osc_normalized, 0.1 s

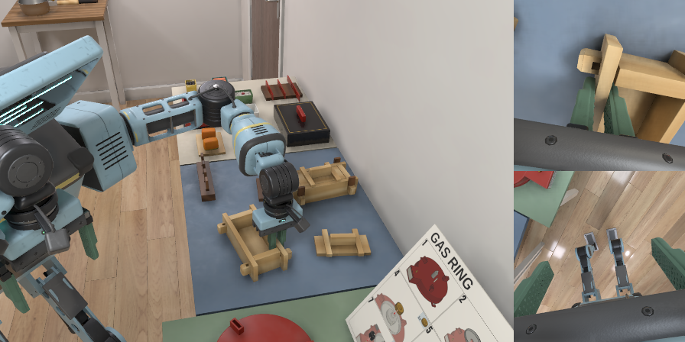R 426 -68 350, 0 0 -100, 0 -100 0, 110. L 496 423 37, 0 -1 -100, -50 -87 1, 11. Base. Camera 930 -270 878, -46 65 -60, 82 58 0

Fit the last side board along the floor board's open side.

[0.000, 0.000, 0.000, 0.000, 0.000, 0.000, -1.00, -0.001, -0.004, 0.000, 0.000, 0.000, 0.000, 0.99, 0.000, 0.000, 0.000]
